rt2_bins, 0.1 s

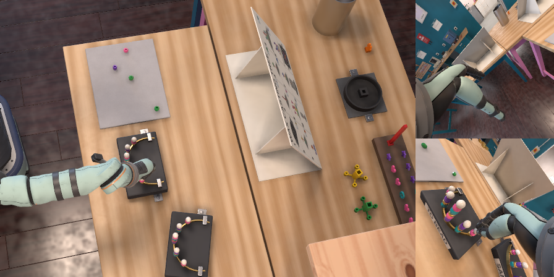R 544 -562 85, 0 1 -100, 98 22 0, 0, tips 13 34 104, 20 42 105, 6 43 105. L 513 225 315, 0 0 -100, -100 0 0, 81, tips 13 10 103, 18 -89 104, 3 -90 105. Base. Camera 340 -1145 1874, 21 32 -92, 93 -34 9

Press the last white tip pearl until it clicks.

0 128 128 126 128 128 128 255 128 126 129 128 129 128 128 129 128 128 128 128 128 128 128 0 128 128 128 128 128 128 128 128 128 128 128 128
